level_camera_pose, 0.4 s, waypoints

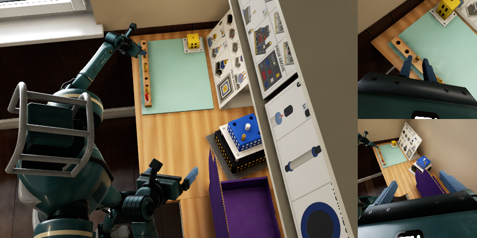R -27 1108 485, 41 56 72, 91 -33 -26, 110. L -194 1539 1273, 46 80 38, 64 0 -77, 28. Base. Camera 1623, -1 86 51, 100 1 0
R493777371541556572591467474110 L451885568546580538564500423028 B500500500

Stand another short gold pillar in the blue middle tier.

L454890570547580538563500423009
